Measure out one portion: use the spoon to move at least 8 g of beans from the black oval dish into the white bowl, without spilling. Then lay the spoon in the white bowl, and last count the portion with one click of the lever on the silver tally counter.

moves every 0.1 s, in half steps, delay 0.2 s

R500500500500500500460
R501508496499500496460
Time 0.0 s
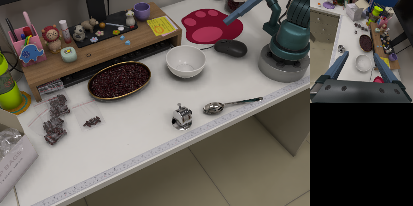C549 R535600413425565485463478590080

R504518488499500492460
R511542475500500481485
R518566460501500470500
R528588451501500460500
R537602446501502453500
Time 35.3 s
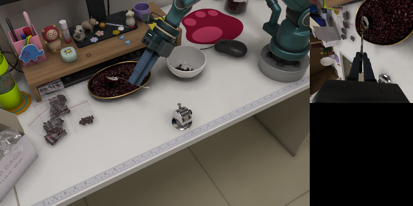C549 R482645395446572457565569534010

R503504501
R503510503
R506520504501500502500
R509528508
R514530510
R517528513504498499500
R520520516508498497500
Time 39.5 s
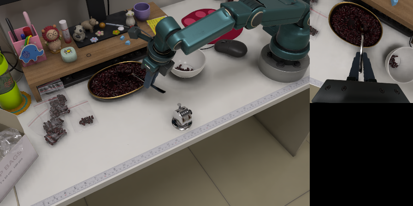C549 R493652403478594527565493576010

R552480516503492501500
R566478520500490500500
R577480523501490497500
R587482526501488497500
R592486530503488495500
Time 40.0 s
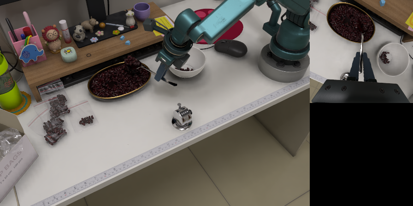C549 R503647406474593527560494580010

R597490531503486495500
R599494532504486492500
R599494532504486492500
R597494533504486492500
R590494531504488492500
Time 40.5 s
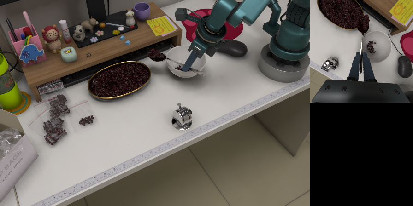C549 R524644411474593525551491585010

R571496525504490494500
R550498517
R527500510501496497500
hold
hold
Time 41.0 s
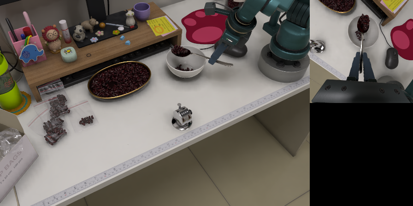C549 R540643417475593525544488589010

hold
hold
R500500500502500499500
R503500501507498496500
R504498505514494491500
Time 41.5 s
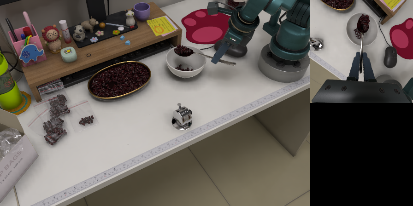C549 R541643417475594525543488589010

R505498509523488482500
R507496515535482473500
R506496519544478468500
R506494519547476465500
R506492519549476465500
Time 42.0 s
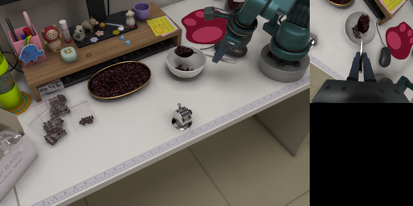C549 R542643419484591538534468589010

R504492518549476465500
R503490516551474464500
R501490515551474462500
R500488513549474463500
R497490511549476465500
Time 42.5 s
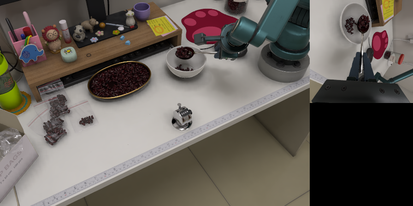C549 R543641423498573569503431573010

R497490509547476465500
R496490508544478468500
R497490505535482473500
R497494503524488484500
R498498501506496494500
